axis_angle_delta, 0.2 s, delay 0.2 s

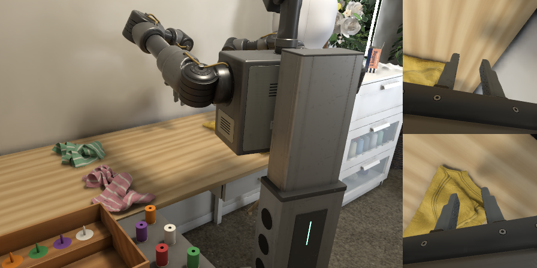R 702 -60 890, 9 20 -98, 90 -44 0, 36. L 636 151 931, 22 -8 -97, 88 45 16, 34. Base. Camera -791 570 1392, 86 -32 -39, -33 -94 4

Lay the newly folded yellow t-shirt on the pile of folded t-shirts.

right position: -0.8 0.0 0.3; rotation: -0.01 -1.00 -0.08 0.3
left position: -0.6 0.2 0.3; rotation: -0.15 -0.99 0.08 0.4
base: -0.2 0.0 -0.1
